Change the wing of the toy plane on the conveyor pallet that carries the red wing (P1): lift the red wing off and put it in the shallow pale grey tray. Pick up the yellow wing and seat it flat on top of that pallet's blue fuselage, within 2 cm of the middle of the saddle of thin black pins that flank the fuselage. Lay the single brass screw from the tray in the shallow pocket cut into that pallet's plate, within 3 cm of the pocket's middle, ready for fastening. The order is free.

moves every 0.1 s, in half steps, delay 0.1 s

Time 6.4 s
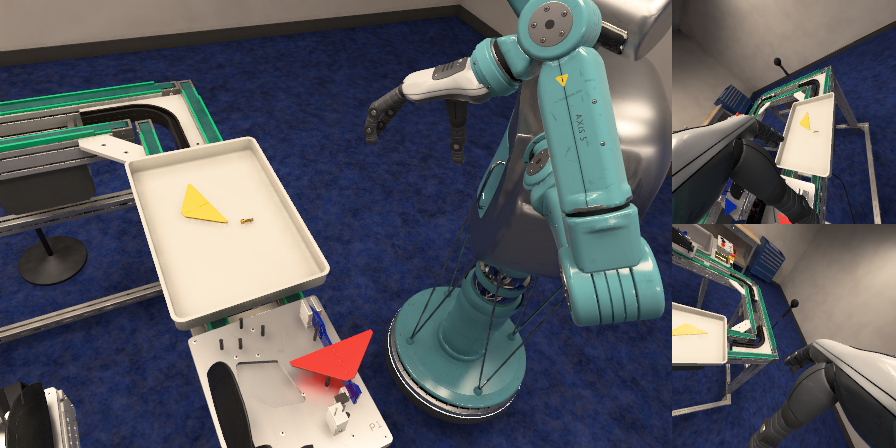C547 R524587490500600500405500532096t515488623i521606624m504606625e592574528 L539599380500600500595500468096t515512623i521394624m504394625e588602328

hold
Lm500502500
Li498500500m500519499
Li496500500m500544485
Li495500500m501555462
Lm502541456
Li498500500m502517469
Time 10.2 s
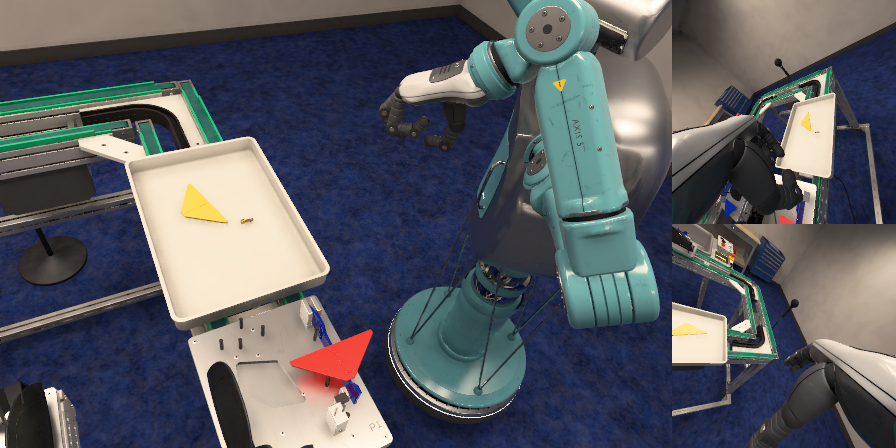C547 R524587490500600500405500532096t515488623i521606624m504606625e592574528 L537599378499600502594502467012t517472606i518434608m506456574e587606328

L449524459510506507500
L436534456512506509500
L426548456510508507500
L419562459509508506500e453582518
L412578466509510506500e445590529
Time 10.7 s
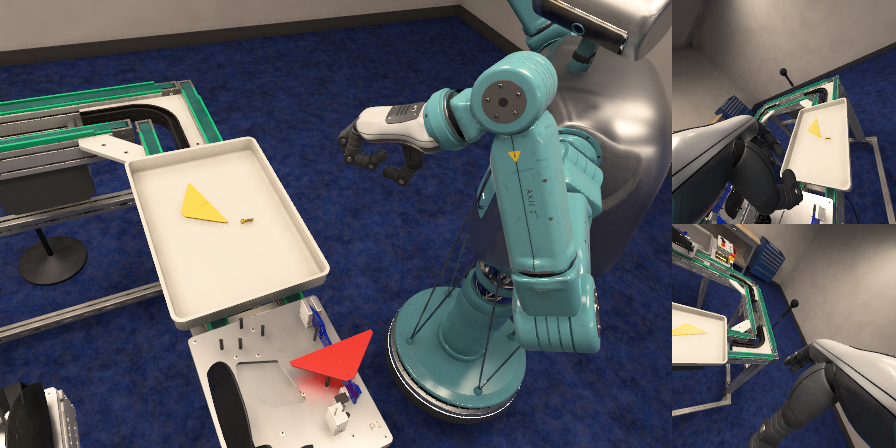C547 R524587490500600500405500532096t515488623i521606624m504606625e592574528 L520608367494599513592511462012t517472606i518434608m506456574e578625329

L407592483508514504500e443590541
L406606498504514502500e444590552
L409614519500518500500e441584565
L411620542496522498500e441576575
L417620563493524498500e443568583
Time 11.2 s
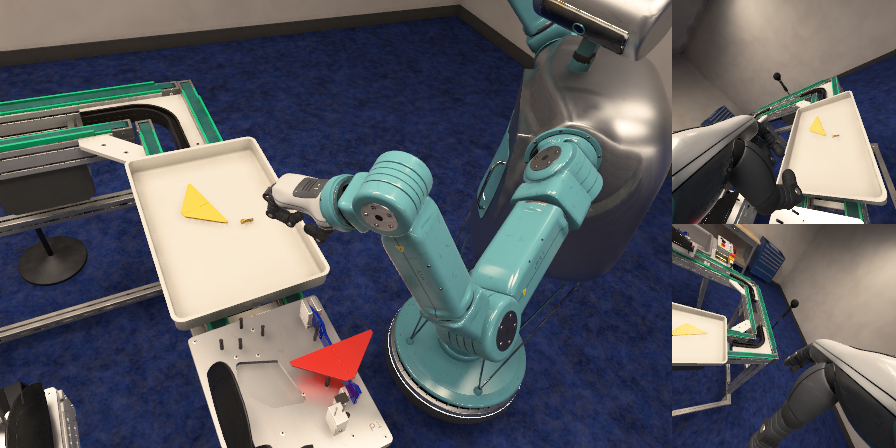C547 R524587490500600500405500532096t515488623i521606624m504606625e592574528 L496635366495598519585514450012t517472606i518434608m506456574e562647344

L429614582490528500500e448560590
L440604596487532500500e453548593
L451592605487532500500e458536594
L463580606487532502500e466528591
L473566603487530502500e474522582
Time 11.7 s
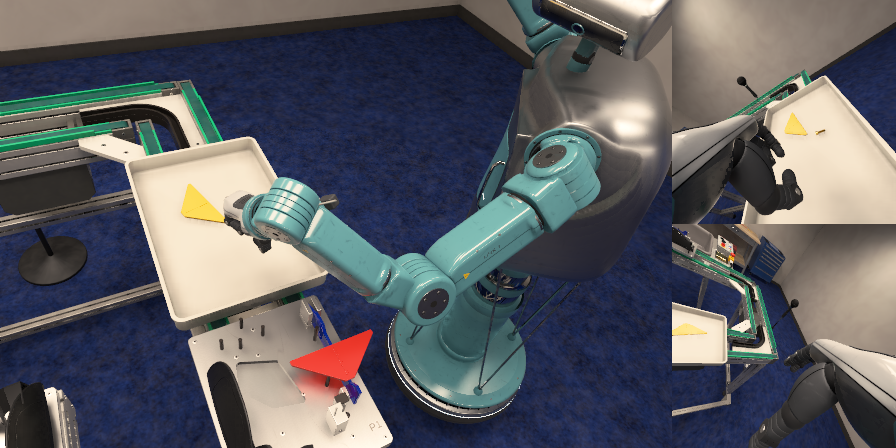C547 R524587490500600500405500532096t515488623i521606624m504606625e592574528 L479664390501599511568507427012t517472606i518434608m506456574e550659368

L483550593487528502500e479514571
L488538580490524503500e483508560
L492526562492518503500e491504547
L497518542494512502500e494504532
L500508523497508502500
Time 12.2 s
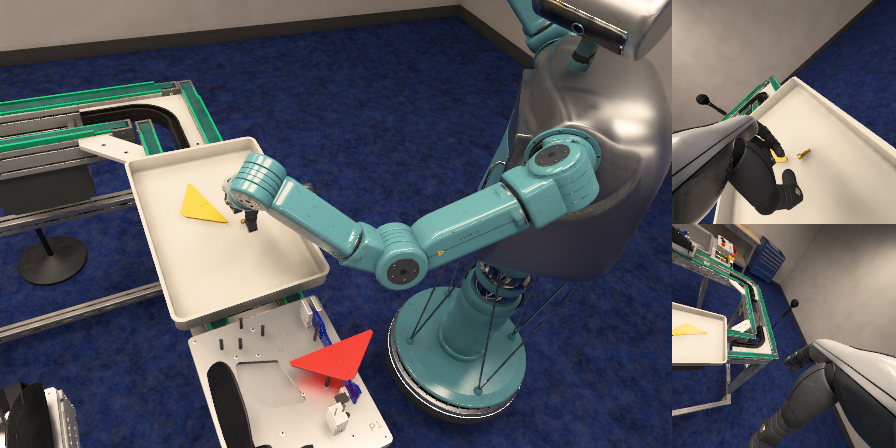C547 R524587490500600500405500532096t515488623i521606624m504606625e592574528 L475675410501600501550500414012t517472606i518434608m506456574e545661383

hold
hold
hold
hold
hold
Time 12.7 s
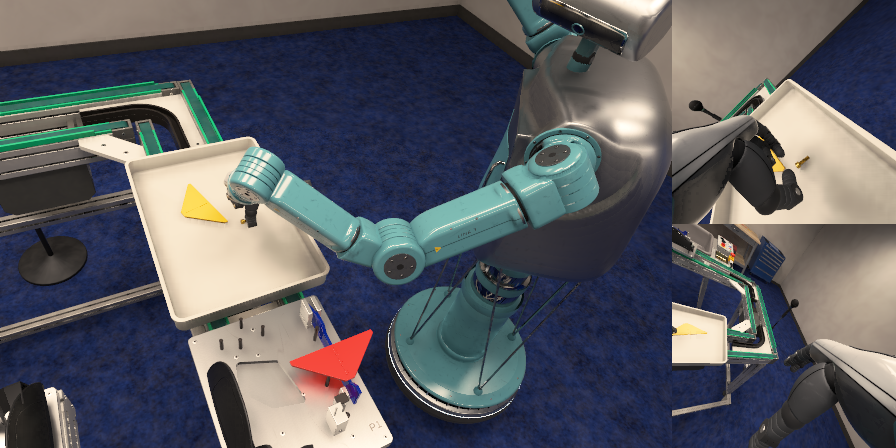C547 R524587490500600500405500532096t515488623i521606624m504606625e592574528 L475676412500600500548500412012t517472606i518434608m506456574e545661384

hold
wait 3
L495518506500504500500
L491536514500506500500
L489544518500506500500
L489542516500504500500
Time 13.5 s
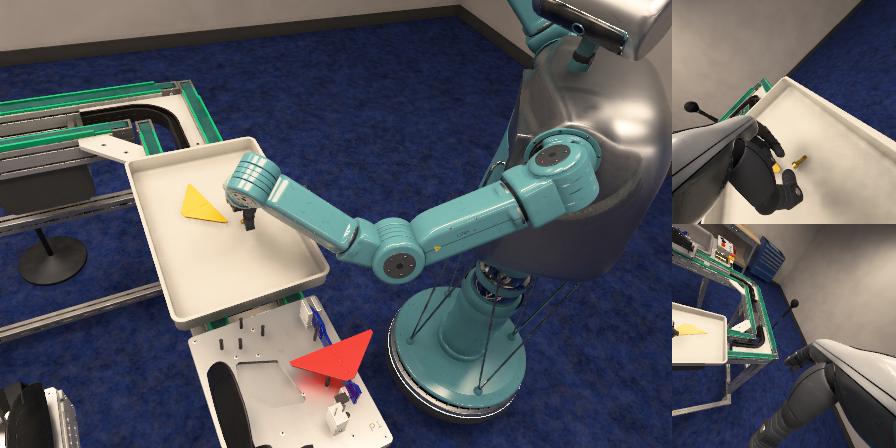C547 R524587490500600500405500532096t515488623i521606624m504606625e592574528 L474682414500600500545500411012t517472606i518434608m506456574e546662385

L494534509
L498524501
L500512500
L500504500
hold
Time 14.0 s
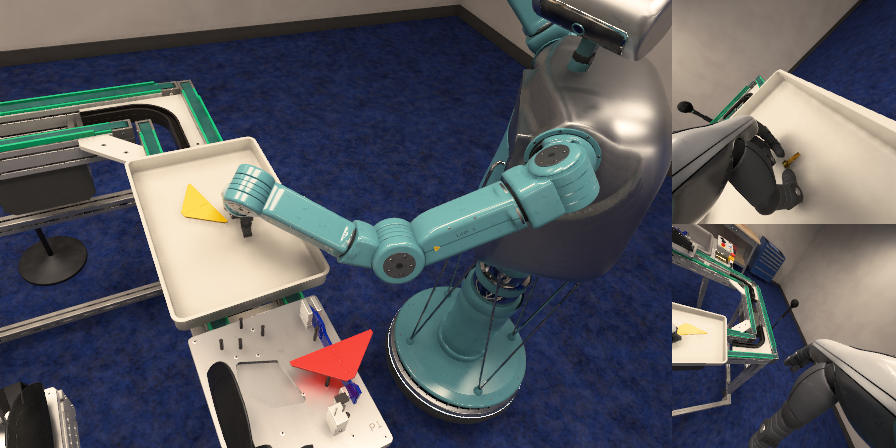C547 R524587490500600500405500532096t515488623i521606624m504606625e592574528 L473687416500600500544500410012t517472606i518434607m506456574e546663386

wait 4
Lt500495500i500505500
L500500500
hold
Li500504500
Lt500499500i500504500
Lt500498500i500504500
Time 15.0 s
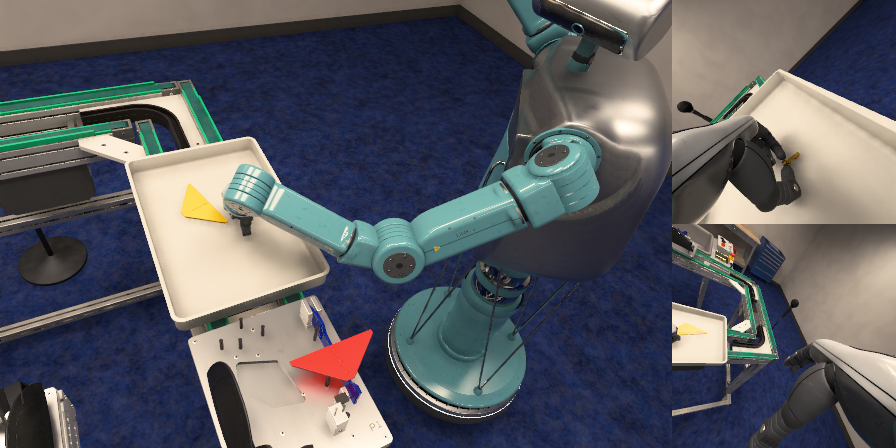C547 R524587490500600500405500532096t515488623i521606624m504606625e592574528 L473687416500600500544500410004t517467606i518440607m506456574e546663386

Lt500497500i500504500
Lt500497500i500505500
Lt500501500i500500501
Lt500500499i500501499m500500499
L500502497t501498498i501502498m500500497
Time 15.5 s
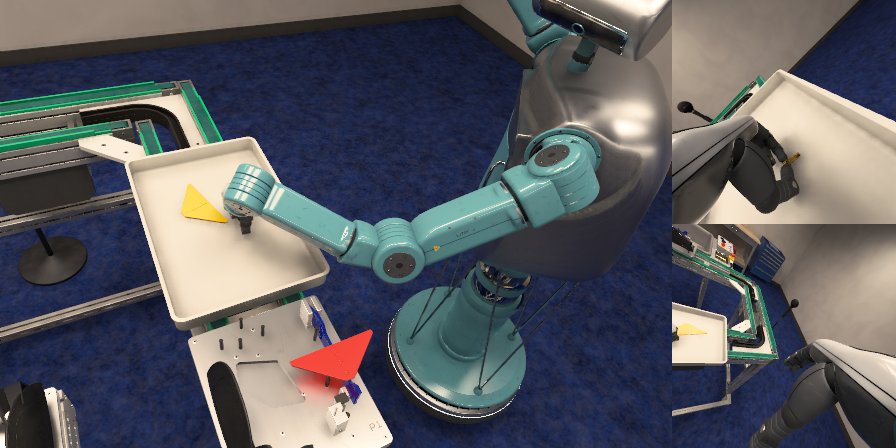C547 R524587490500600500405500532096t515488623i521606624m504606625e592574528 L473687416500600500544500410001t517466607i518444608m506456574e546663386

hold
L500500500t500496499i500503499m500500497
Lt500497499i500503499m500500497
Lm500500497
Lm500500497
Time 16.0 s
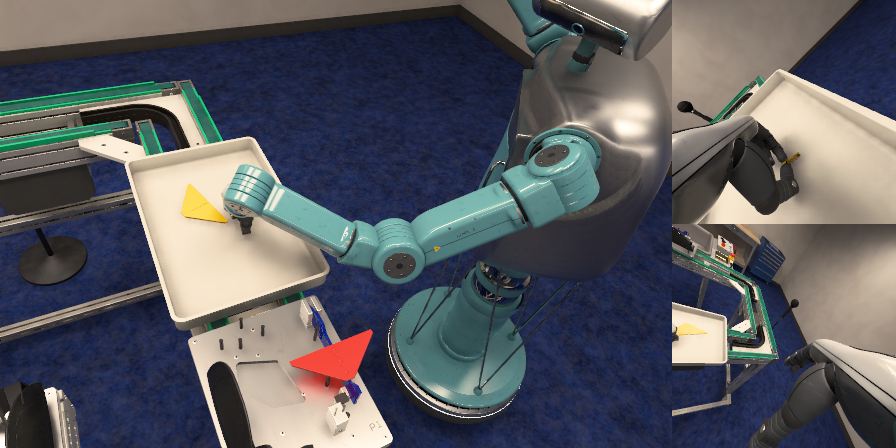C547 R524587490500600500405500532096t515488623i521606624m504606625e592574528 L473687415500600500544500410000t518465606i519444607m506456570e546663386

Lm500500497
Lm500500497
hold
Lm500499498
L500498500
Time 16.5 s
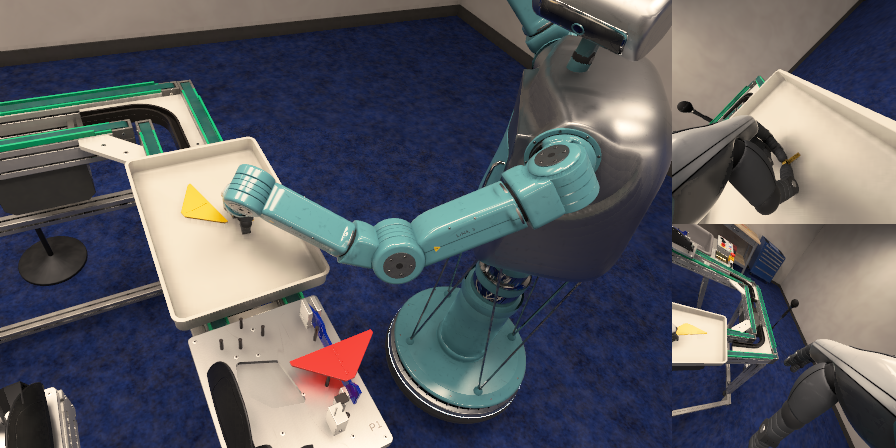C547 R524587490500600500405500532096t515488623i521606624m504606625e592574528 L473687416500600500544500410000t518465606i519444607m507456565e546663386

hold
L500498500
L500498500
L500496500
L500490500
L500480500500498500500
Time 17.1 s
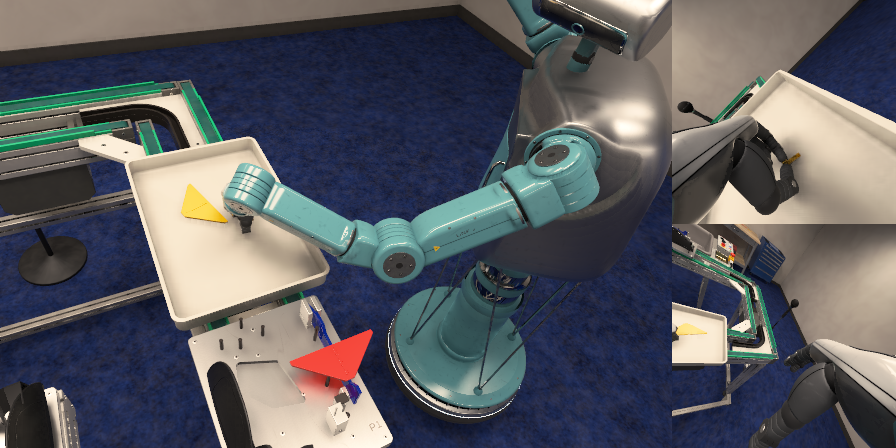C547 R524587490500600500405500532096t515488623i521606624m504606625e592574528 L473686416500600500544500410000t518465606i519444607m507455565e546663386

L500470500500488500500
L500462500500478500500
L500458497500470500500
L500456497500464500500
L502458493500462500500
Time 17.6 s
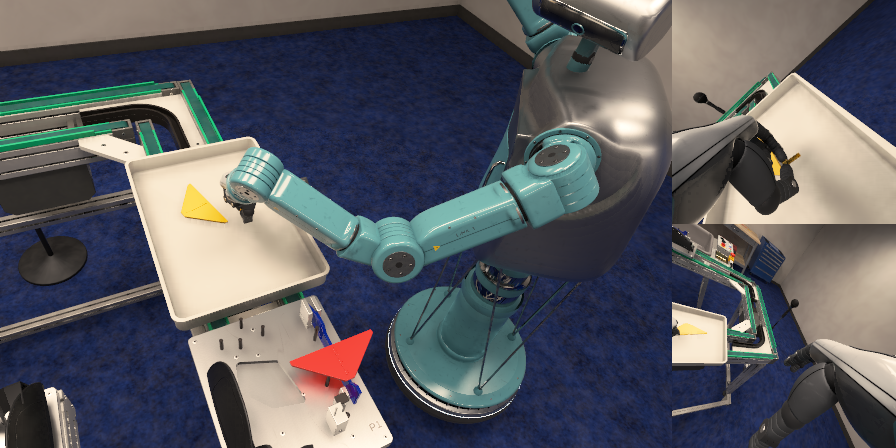C547 R524587490500600500405500532096t515488623i521606624m504606625e592574528 L473677415500600500560500420000t518465606i519444607m507455565e546663386

L505460486500462500500
L506466475500462500500
L509474468500462500500
L508482464500464500500
L508490461500464500500e509512496
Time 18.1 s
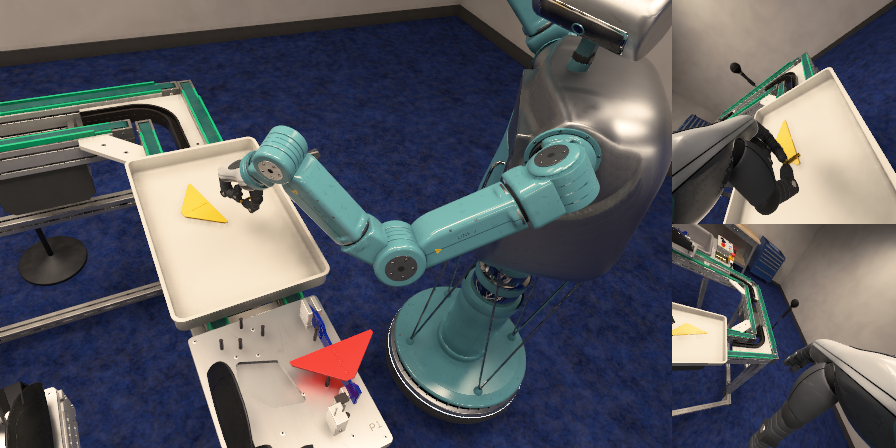C547 R524587490500600500405500532096t515488623i521606624m504606625e592574528 L474668409500600500584500446000t518465606i519444607m507455565e547665384

L510496460500462500500
L511498459499462498500
L510500457499462498500
L510500457500462500500
L511500459500462500500
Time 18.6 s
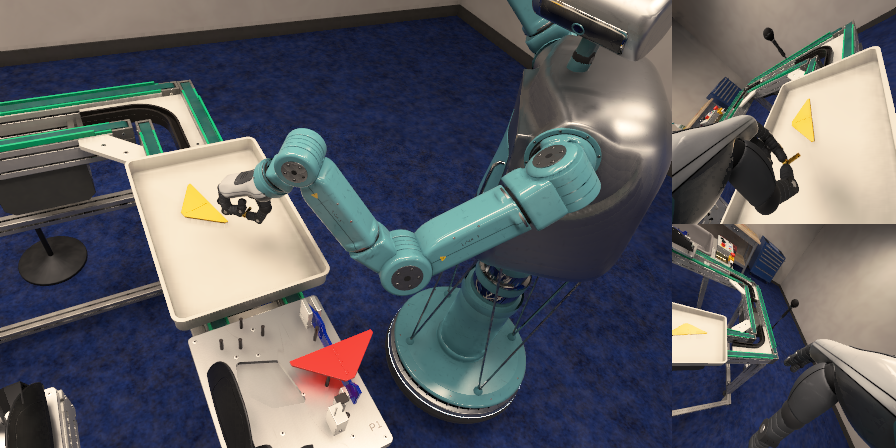C547 R524587490500600500405500532096t515488623i521606624m504606625e592574528 L477667398500600500598500478000t518465606i519444607m507455565e551668382

L511500459500462500500
L511500459500464500500
L510500457499464498500
L510500457499462498500
L511500459500462500500
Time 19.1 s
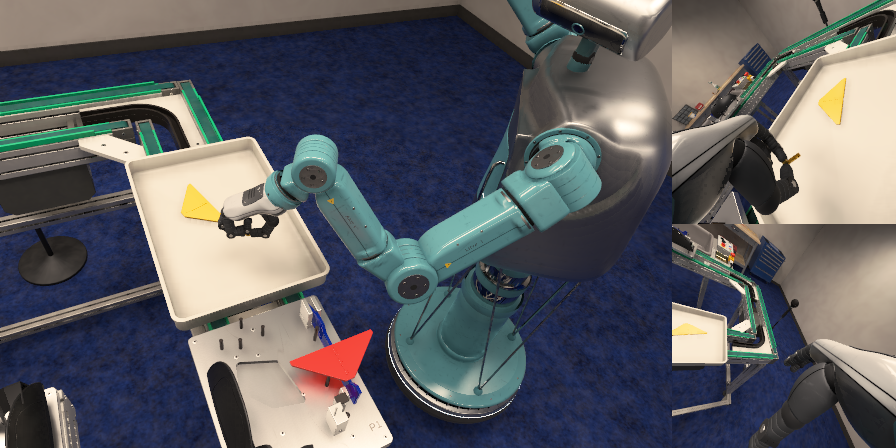C547 R524587490500600500405500532096t515488623i521606624m504606625e592574528 L480667387500600500599500513000t518465606i519444607m507455565e553670379

L510500460500462500500
L509500458499462498500
L509500458497462500500
L511500459498462501500
L511500459500462500500
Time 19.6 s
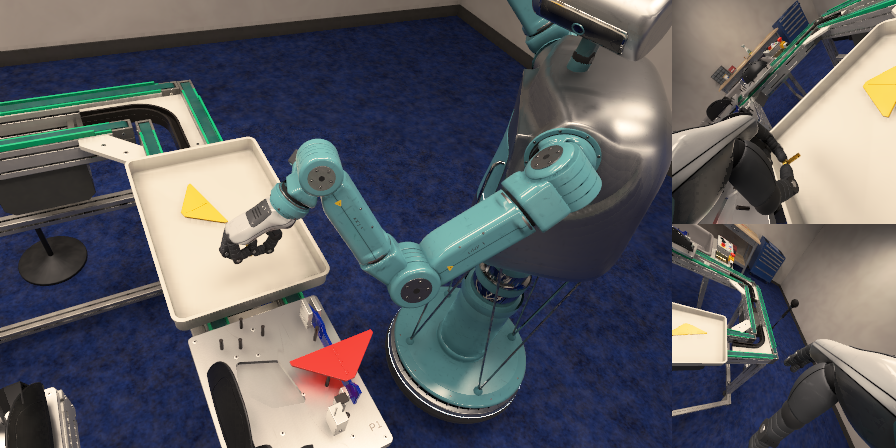C547 R524587490500600500405500532096t515488623i521606624m504606625e592574528 L483667376500600500588500547000t518465606i519444607m507455565e554671378

L510500457500464500500
L510500457500464500500e496498505
L510500457499462498500e492502529
L510500460499462498500e489500538
L510500460500462500500e490498533
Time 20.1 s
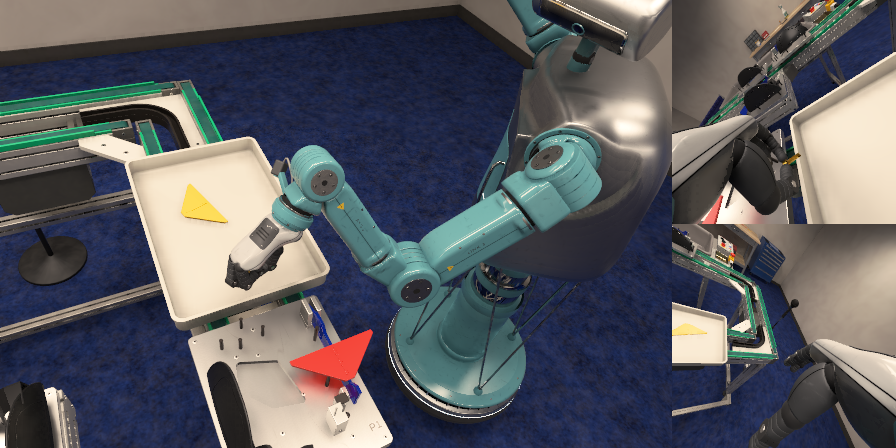C547 R524587490500600500405500532096t515488623i521606624m504606625e592574528 L486667364500600501567500575000t518465606i519444607m507455565e552670382

L511500459498462501500e490494523
L511500459497462500500e491492514
L509500458499462498500e489488508
L509500458500462500500e485486514
L510500457500462500500e485486524
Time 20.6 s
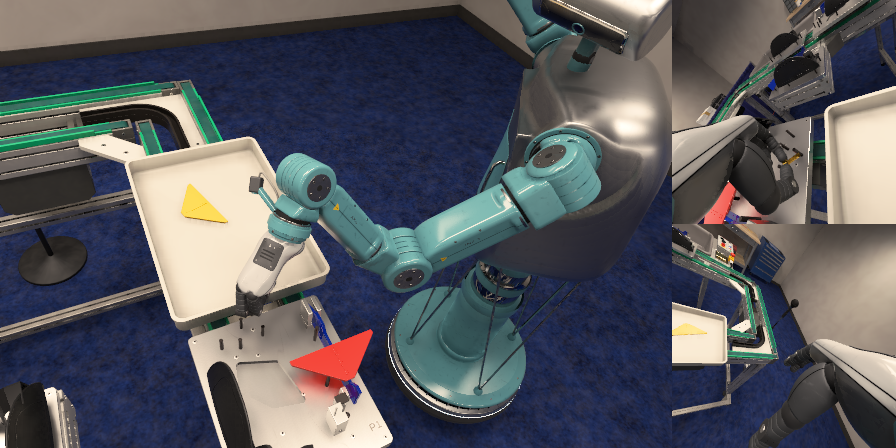C547 R524587490500600500405500532096t515488623i521606624m504606625e592574528 L489667353500600501536499593000t518465606i519444607m507455565e549668386

L511500459497464500500e482482529
L511500459497464500500e481476527
L510500460500462500500e481472524
L510500457500462500500e479468519
L510500457499464498500e479466516
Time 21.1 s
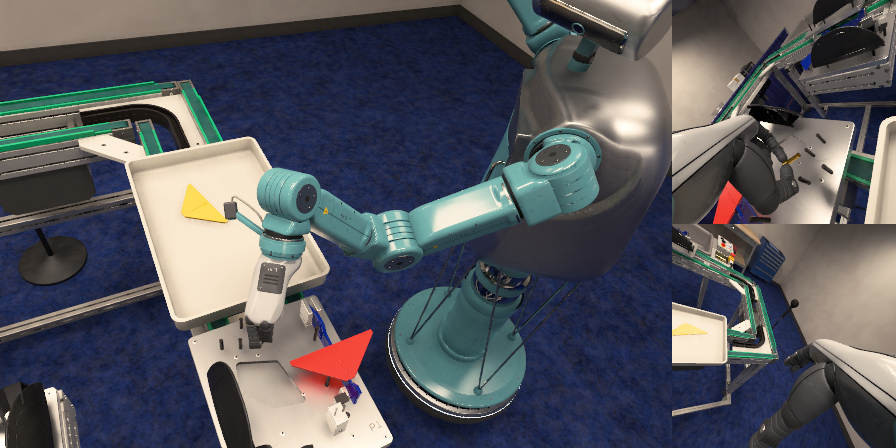C547 R524587490500600500405500532096t515488623i521606624m504606625e592574528 L492667342500600501502499600000t518465606i519444607m507455565e544661393

L512502456497468500500e482470506
L511506454498476501500e487476500
L512526453498486501500e496490501
L510546457e504508499
L506552475
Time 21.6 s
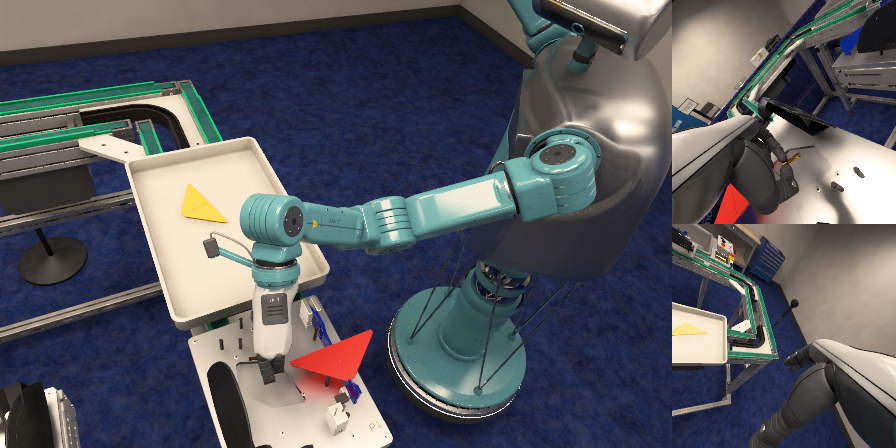C547 R524587490500600500405500532096t515488623i521606624m504606625e592574528 L495671329500600500480500598000t518465606i519444607m507455565e542657393

L503544490
L499530498
L500520500
L500510500
hold
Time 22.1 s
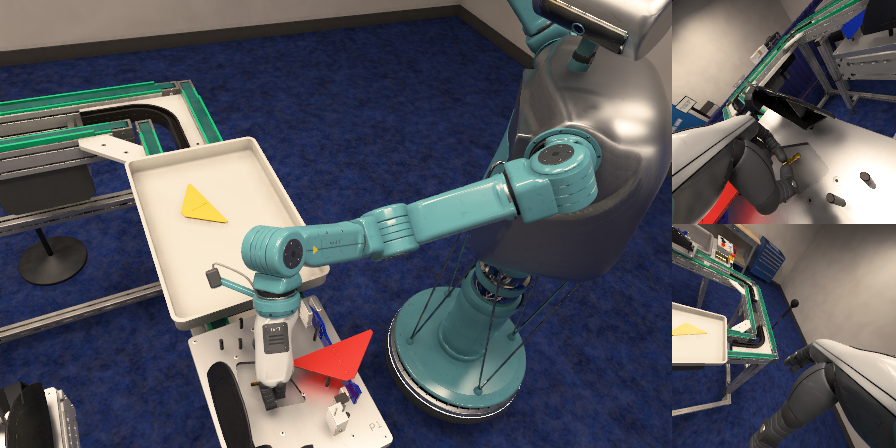C547 R524587490500600500405500532096t515488623i521606624m504606625e592574528 L495680327500600500480500598000t518465606i519444607m507455565e544660393

L500500500
hold
Lt501498500
Lt500499500i500501500
Lt500501500i500499500
hold
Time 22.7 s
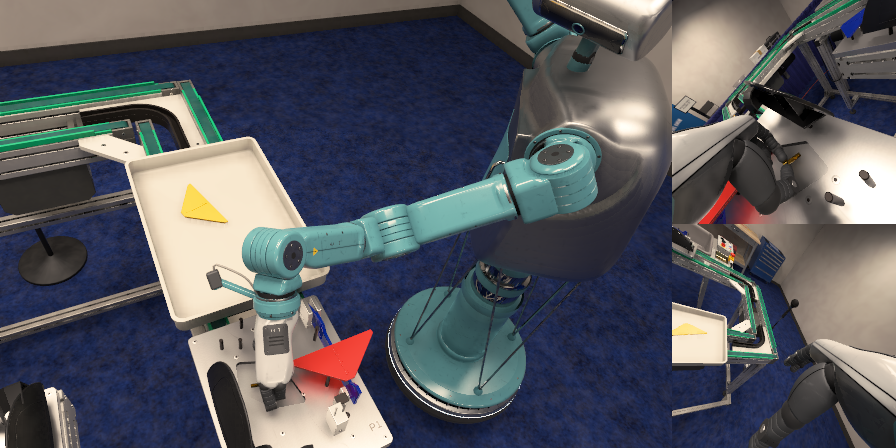C547 R524587490500600500405500532096t515488623i521606624m504606625e592574528 L495680327500600500480500598001t518465606i519444608m507455565e544660393

Lt500502500i500498500
Lt500503501i500497500
Lt500506500i499493500m500500502
Lt499510501i498488500m500501505
Lt499516500i498483500m500500506
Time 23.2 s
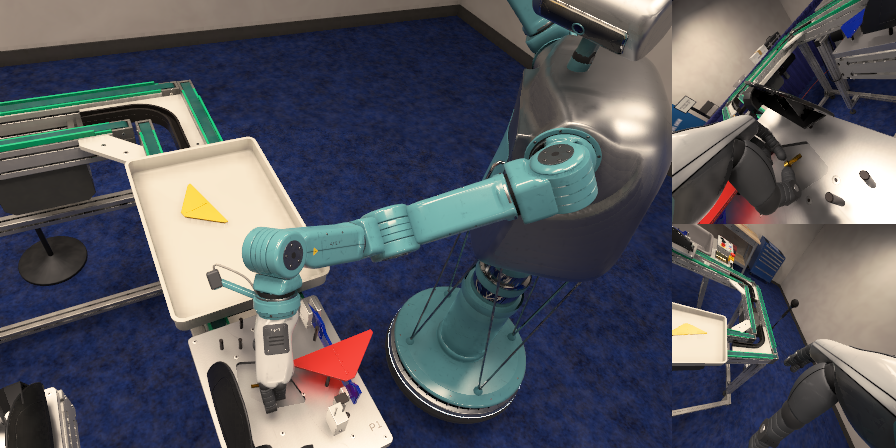C547 R524587490500600500405500532096t515488623i521606624m504606625e592574528 L495680327500600500480500598011t517472606i518437607m507456567e544660393

Lt496517502i497481500m500500506
Lt497515501i498488500m500500505
Lt497513501
L498506501i499495501
Lt500508500
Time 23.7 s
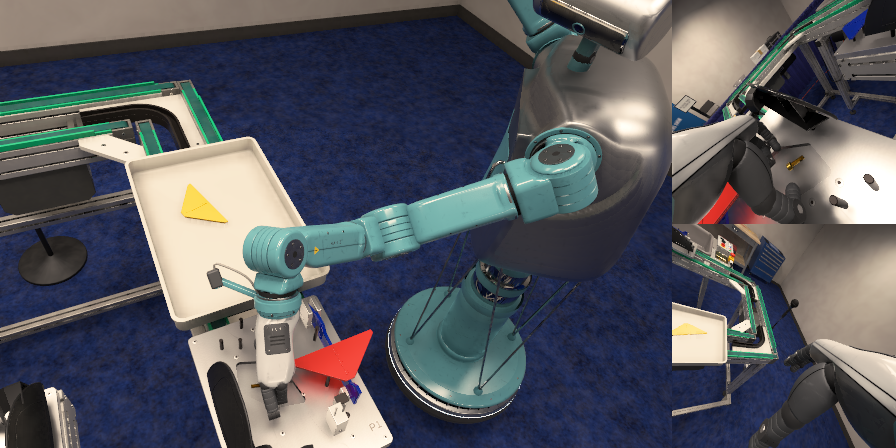C547 R524587490500600500405500532096t515488623i521606624m504606625e592574528 L496678327499600500480500598036t514489609i516420607m507456574e543660393

L499506506i500499501
L499502506t502505500
L496496505i500500501
L496476505t502504500
L499452506t501503500i500501500
L503430500t500494499
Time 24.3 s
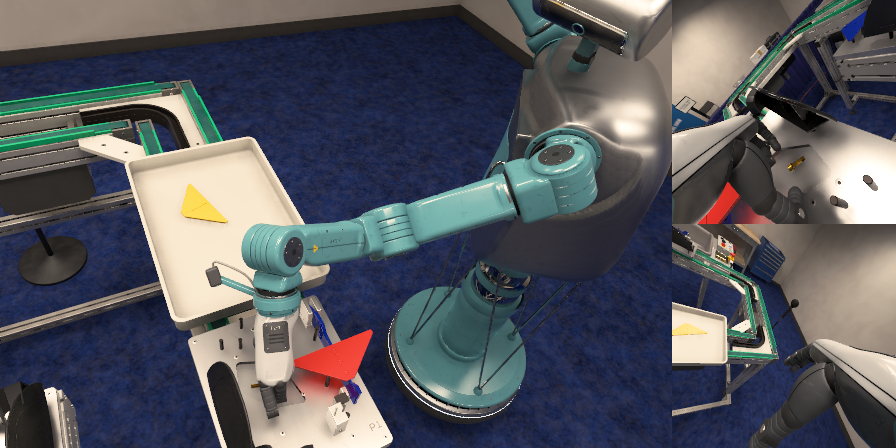C547 R524587490500600500405500532096t515488623i521606624m504606625e592574528 L495675327499600500480500598040t516493609i516420609m507456574e542657393

L508418501500498500500t500492499i500501500e478452504
L533432510499490498500i500501500e481458532
L561456521498480497500e492484549
L583482527496472498500e507516545
L592496528496470498500
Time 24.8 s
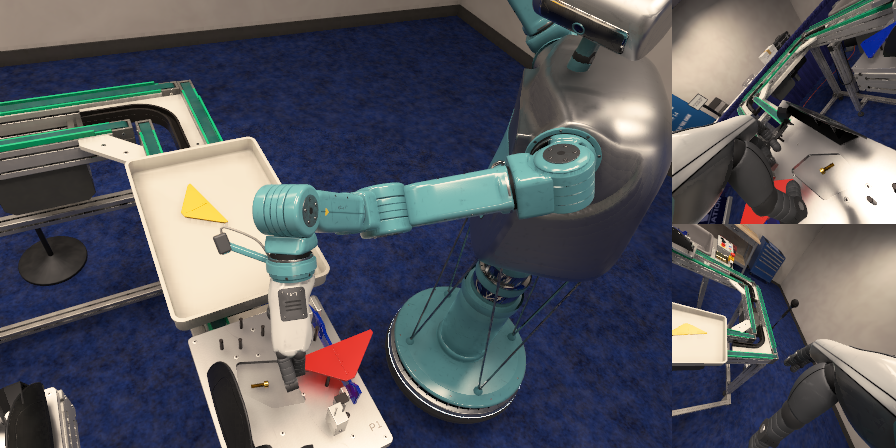C547 R524587490500600500405500532096t515488623i521606624m504606625e592574528 L504659330500600498471501596032t516485608i516421608m507456574e539652400

L595502529496470498500
L589506528498470497500
L563520520498480497500
L534532512
L515524504500496497500
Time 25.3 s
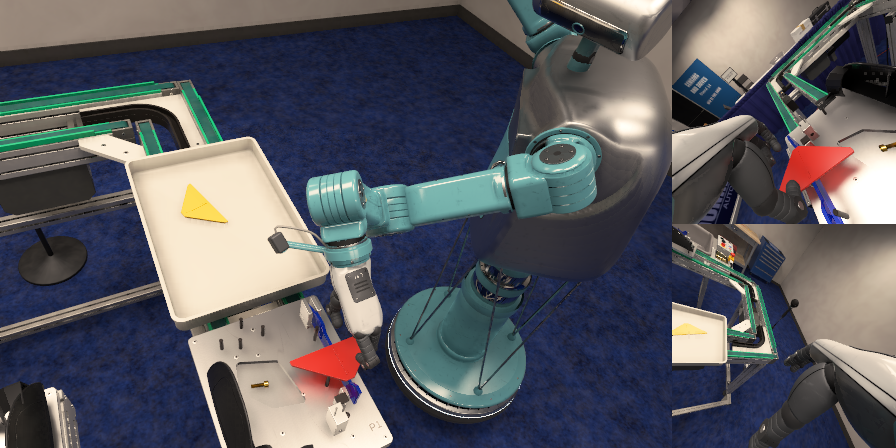C547 R524587490500600500405500532096t515488623i521606624m504606625e592574528 L525661337501600495450505587031t516485608i516421608m507456574e545661407

hold
L500502500
hold
hold
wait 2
L500510500500502500500
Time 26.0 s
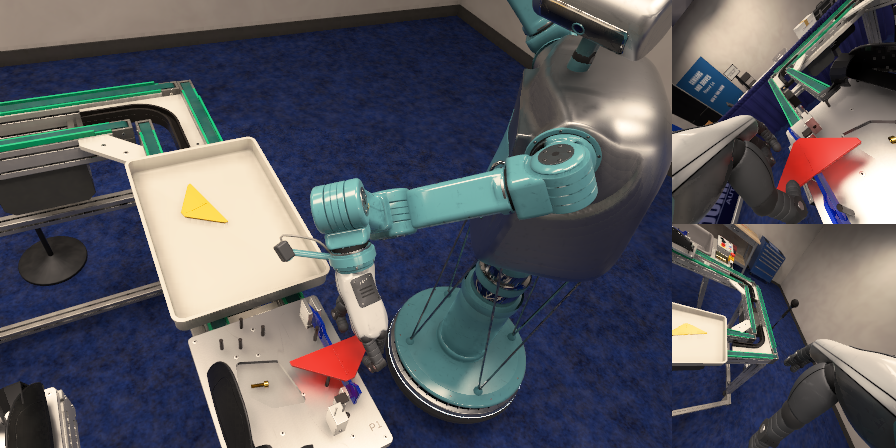C547 R524587490500600500405500532096t515488623i521606624m504606625e592574528 L526663337502600496449505586031t516485608i516421608m507456574e545662407

L500522500
L500524500
L500520500
L500512500
hold
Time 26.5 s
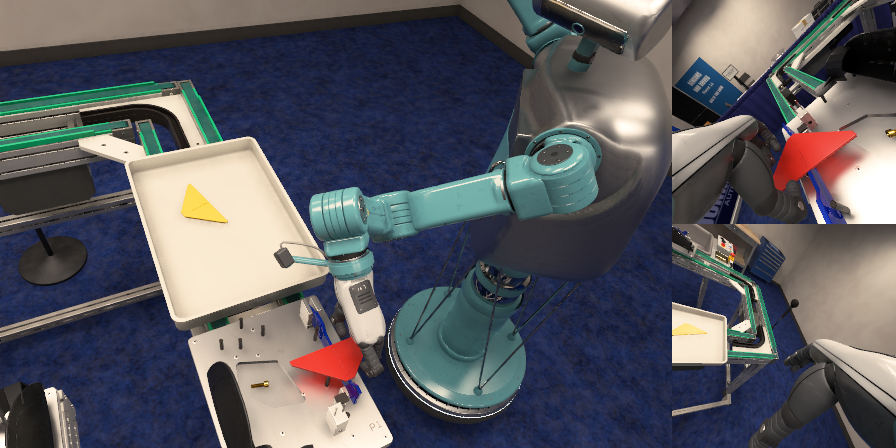C547 R524587490500600500405500532096t515488623i521606624m504606625e592574528 L526668337502600496450505586031t516485608i516421608m507456574e547665408

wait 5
L500502500t500496498i501505499
hold
Lt500496499
Lt500499500i500501500
Lt500498500i500502500m500500499
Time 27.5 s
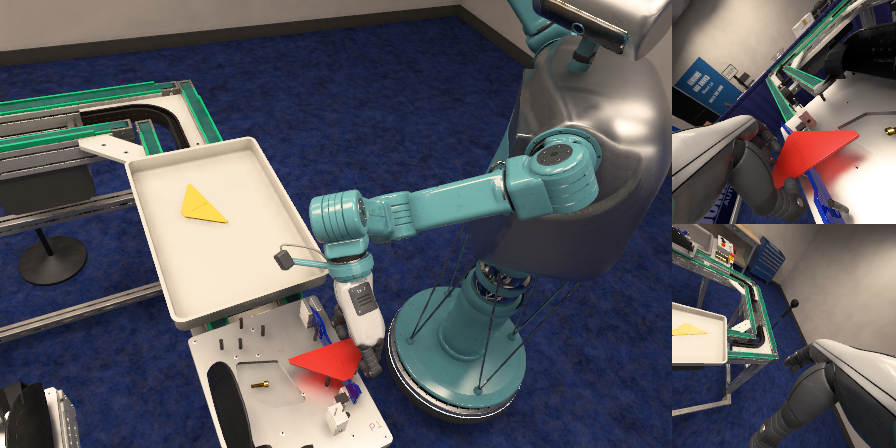C547 R524587490500600500405500532096t515488623i521606624m504606625e592574528 L526668337502600496450505586026t516481606i516425608m507456574e547665408

Li500502499m500500497
hold
Lm500500497
Li500502500m500500497
Lt500498499
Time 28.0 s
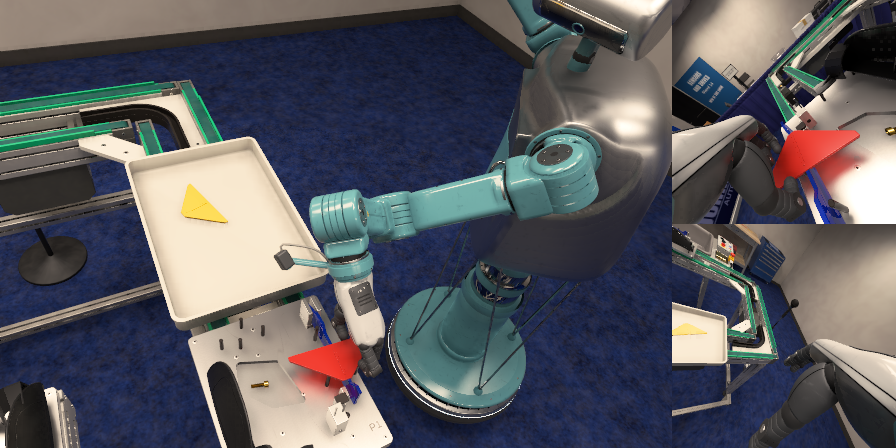C547 R524587490500600500405500532096t515488623i521606624m504606625e592574528 L526668337502600496450505586025t516481607i516426607m507456570e547665408

hold
hold
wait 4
L500500500m500500499
hold
L500498500t500498500i500503500m500500498
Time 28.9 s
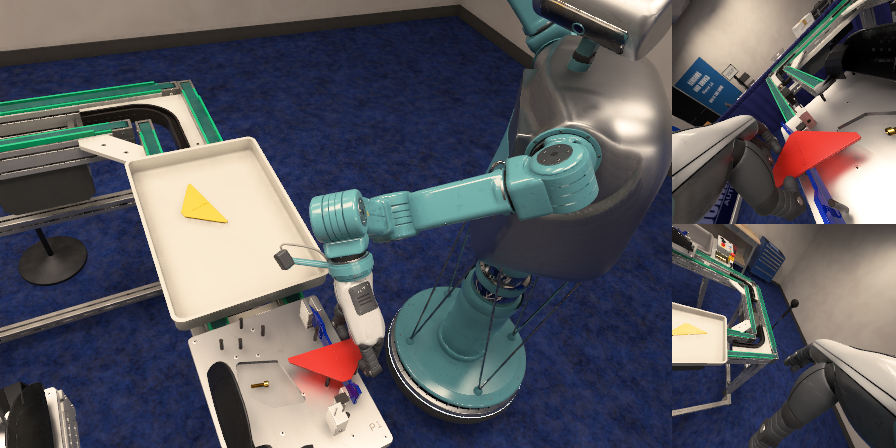C547 R524587490500600500405500532096t515488623i521606624m504606625e592574528 L526668337502600496450505586024t516480606i516426607m507456568e547665408

hold
Lt501497500
L500498500
Li501504499
L500498500
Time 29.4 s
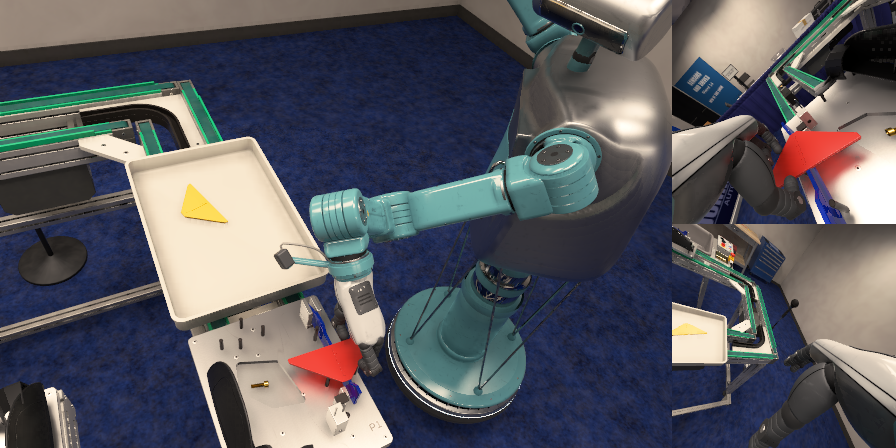C547 R524587490500600500405500532096t515488623i521606624m504606625e592574528 L526668337502600496450505586024t517480607i516427608m507456567e547665408

L500496500
L500494500
L500490500
L500488500
L500492500
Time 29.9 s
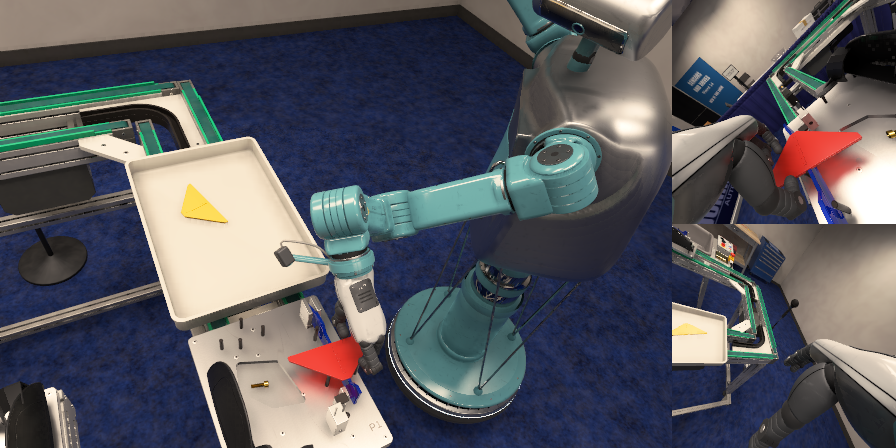C547 R524587490500600500405500532096t515488623i521606624m504606625e592574528 L526666337502600496450505586024t517480607i517427608m507456566e546664407

hold
hold
L498478501
L493456508500502500500e480466510
L471458532500510500500e482458536
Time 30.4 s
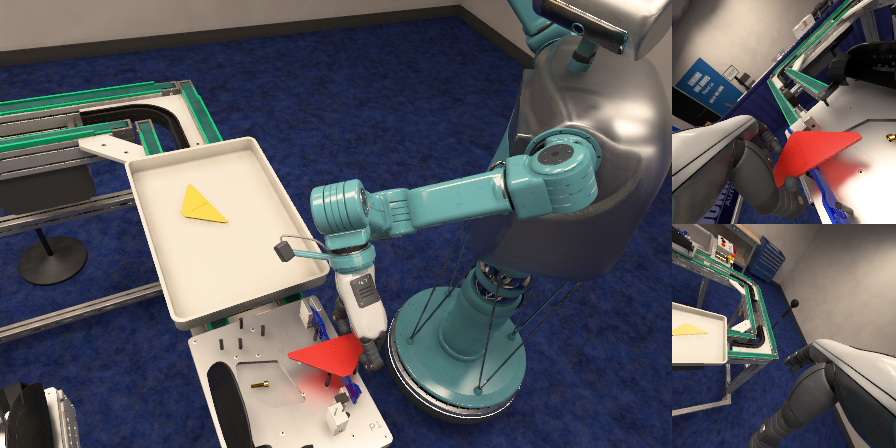C547 R524587490500600500405500532096t515488623i521606624m504606625e592574528 L526661338502600496450505587024t517480607i517427608m507456566e544660408

L449476559500518500500e493468550
L434492575500524500500e503486548
L428504580503528500500e509506526
L426508581503528500500e510516507
L426510581503528500500e508514501
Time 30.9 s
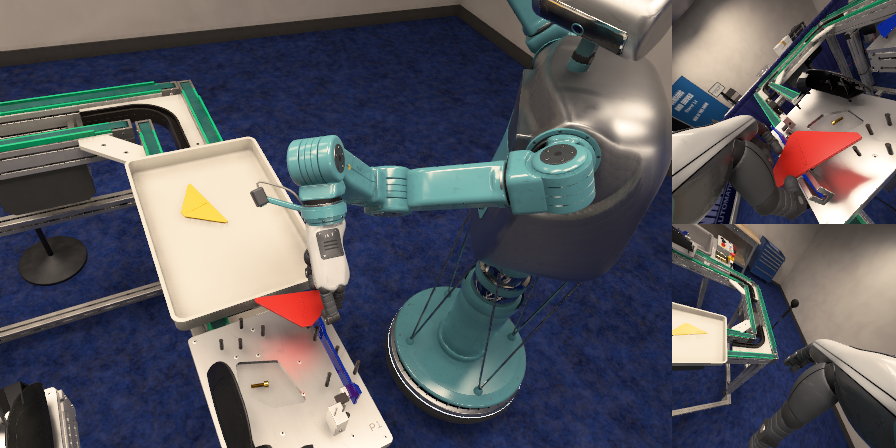C547 R524587490500600500405500532096t515488623i521606624m504606625e592574528 L508659356501600496470504595024t517480607i517427608m507456566e544658417

L427510583503528500500e505506504
L427510583503528500500e502496509
L426510581504530502500e499490508
L424512582504530502500e495488506
L428516580504528502500e494486505
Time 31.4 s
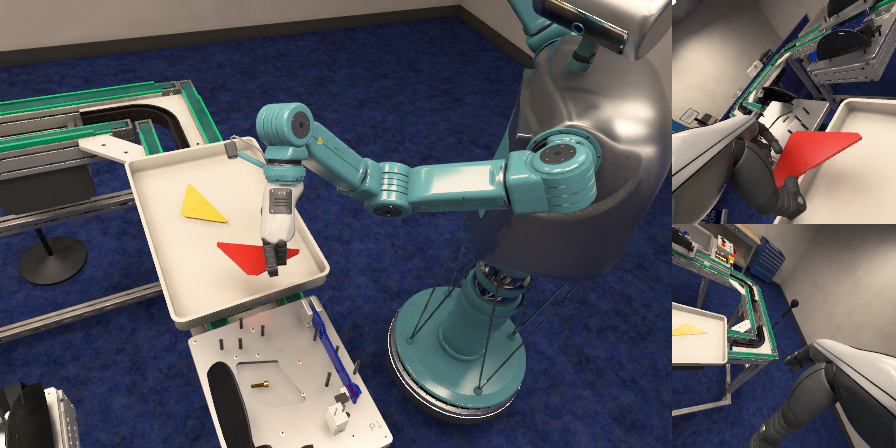C547 R524587490500600500405500532096t515488623i521606624m504606625e592574528 L489661378501600498496502600024t517480607i517427608m507456566e545656418

L434526575504526502500e495488504
L448546557504526502500e503506500
L466564538503524500500e511526494
L482574519503516500500e518538494
L492572506501508502500
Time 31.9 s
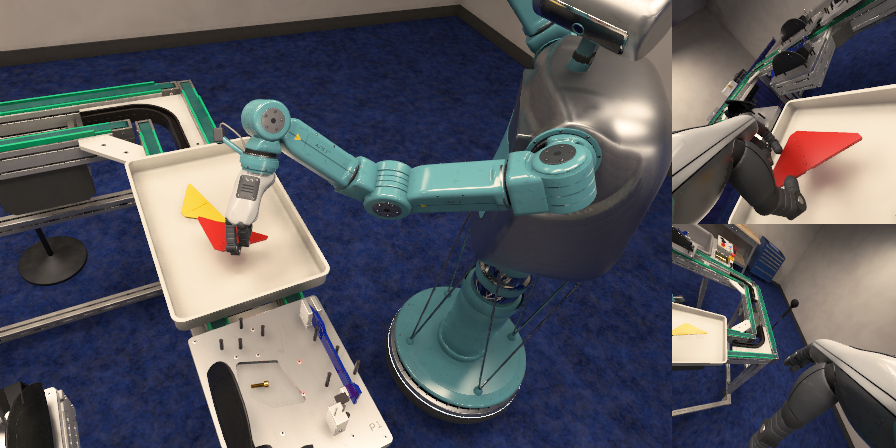C547 R524587490500600500405500532096t515488623i521606624m504606625e592574528 L477674392501600499517501599024t517480607i517427608m507456566e546659418

L498558501501504502500
L500542500
L500532500
L500524500e506512491
L500514500e503508488
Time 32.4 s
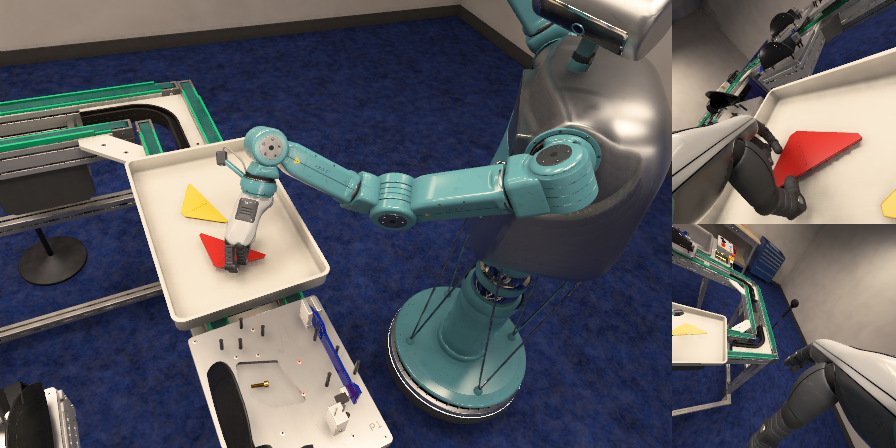C547 R524587490500600500405500532096t515488623i521606624m504606625e592574528 L476686392500600500519500598023t517480607i517427608m507456566e549665417

hold
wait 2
Lt500498499i500502499
Lt501500500i500501500
Lt500501500i500499500
Lt499502500i500498500
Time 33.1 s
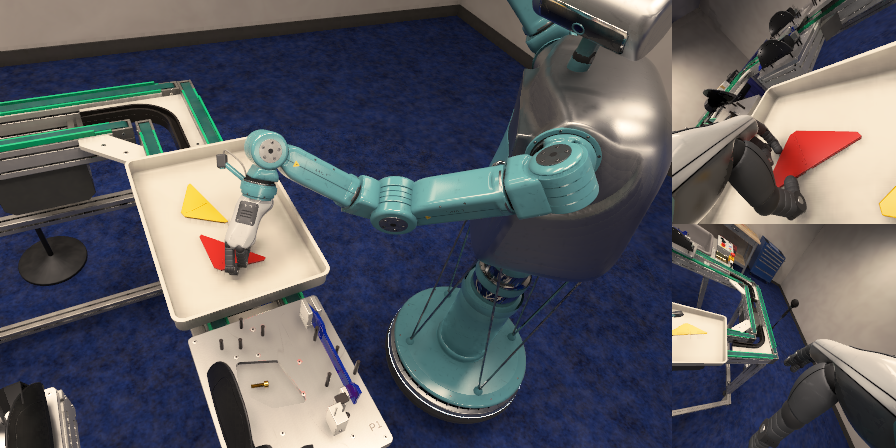C547 R524587490500600500405500532096t515488623i521606624m504606625e592574528 L476686392500600500519500598024t517480607i517427608m507456566e549665416

Lt499503500i500497500
Lt499505501i499495501m500500503
Lm500501505
Lt499502501i499497500m500500506
hold
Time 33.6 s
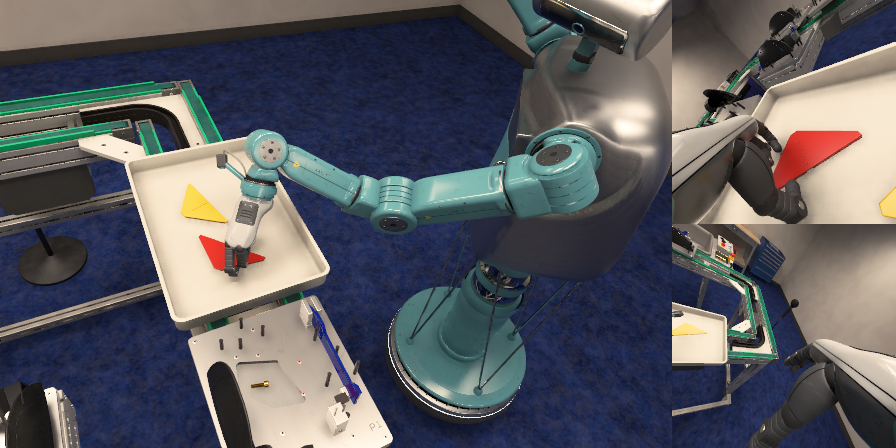C547 R524587490500600500405500532096t515488623i521606624m504606625e592574528 L476686392500600500519500598031t516485608i516422609m507457570e549665416

Lm500500503
L500490500500502500500
L498472501500504500500
L486466518500512500500
L465476544500524500500
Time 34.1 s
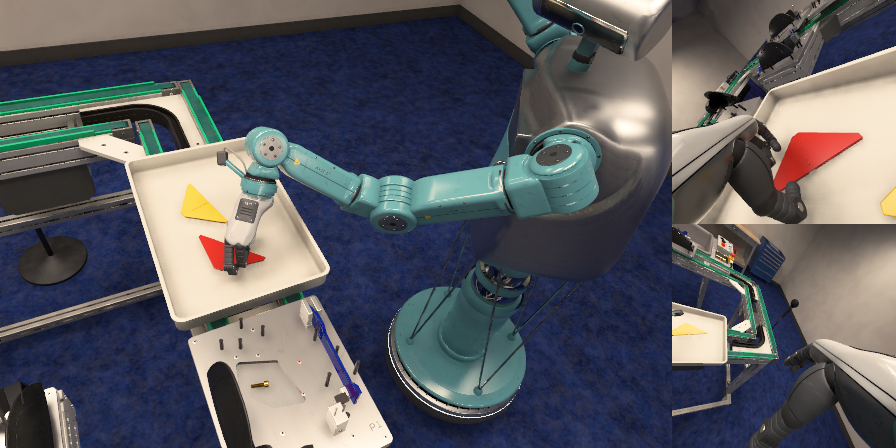C547 R524587490500600500405500532096t515488623i521606624m504606625e592574528 L476682392500600500521500598032t515485608i516421608m507457574e548663417

L451490565500534500500
L444496572500536500500e482468506
L442500576500538500500e481462504
L443504573501538502500
L448502567501534502500
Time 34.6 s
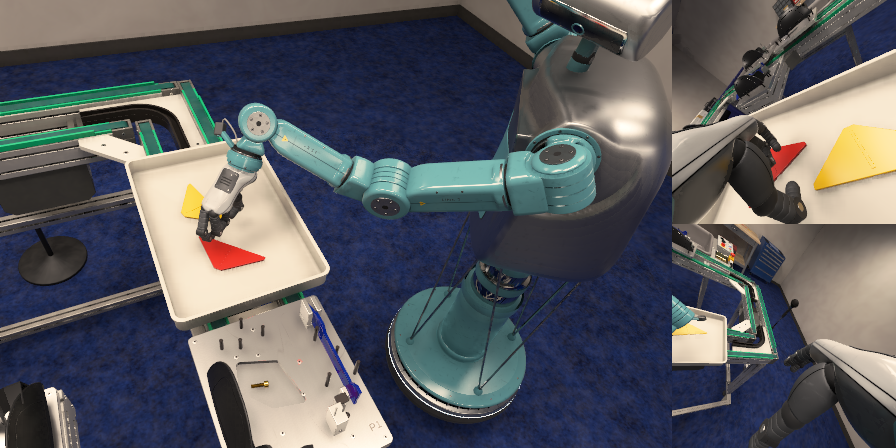C547 R524587490500600500405500532096t515488623i521606624m504606625e592574528 L462680410501600499550500586032t515485608i516421608m507457574e543653420

L458502554501526502500
L472502536503518500500
hold
L498500504501502502500
hold
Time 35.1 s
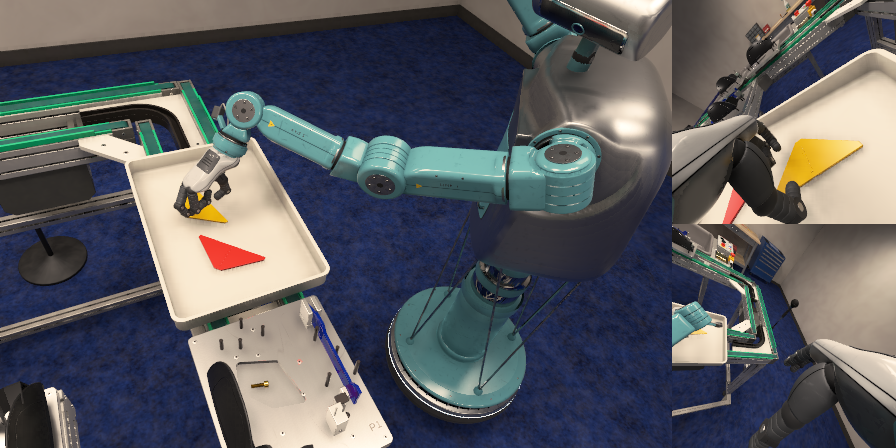C547 R524587490500600500405500532096t515488623i521606624m504606625e592574528 L455681420501600500564500577032t515485608i516421608m507457574e541646421

hold
hold
hold
hold
L502514499
L503528500500498500500
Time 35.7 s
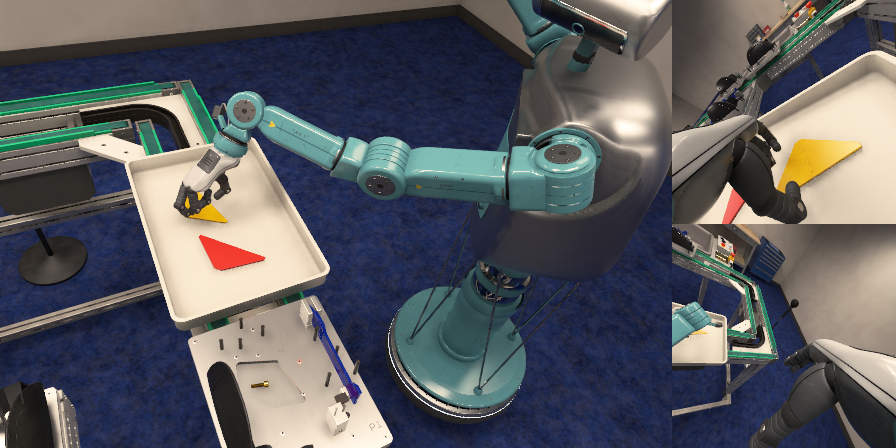C547 R524587490500600500405500532096t515488623i521606624m504606625e592574528 L455682420500600500564500577032t515485608i516421608m507457574e541647421

L503530500
L502520499
L500510500
L500504500
hold
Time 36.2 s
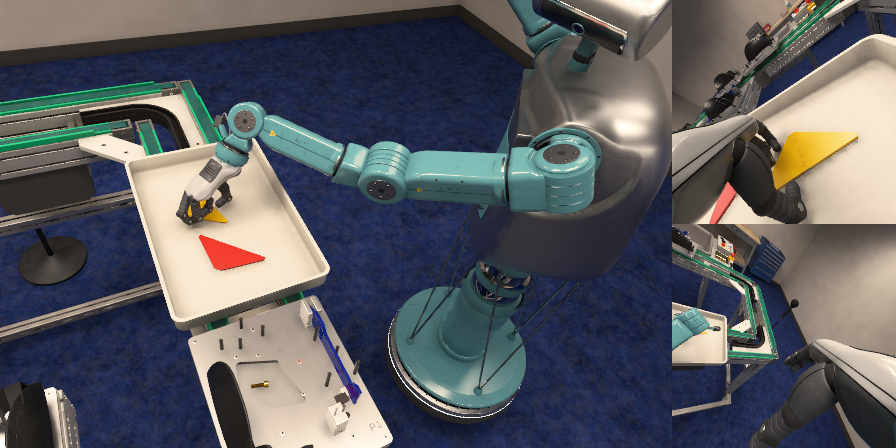C547 R524587490500600500405500532096t515488623i521606624m504606625e592574528 L455686420500600500564500577032t515485608i516421608m507457574e542649421

hold
Lt501495498i501506499
Lt502489498i502511499
Lt500499500i500501500
Lt500498499i500502499m500500497
Lt500498499i500502499
